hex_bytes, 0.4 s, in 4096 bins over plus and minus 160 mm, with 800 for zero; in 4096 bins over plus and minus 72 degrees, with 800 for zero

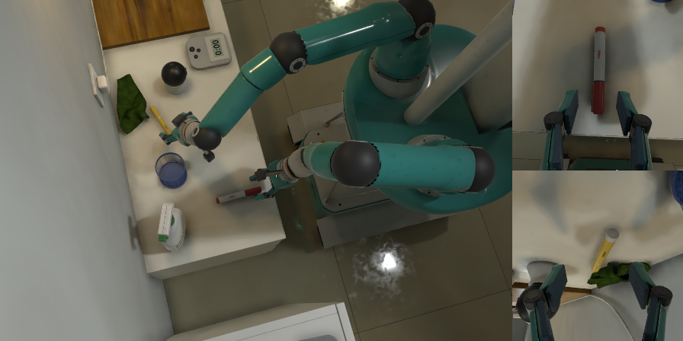R -140 1364 498, -43 81 40, -67 0 -74, 73. L 102 1365 323, -55 82 -16, -27 0 96, 46. Camera 1422, 7 96 26, 100 -7 0

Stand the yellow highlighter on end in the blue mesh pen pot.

8AE7DD90F8008008003CC74681690580080080084E
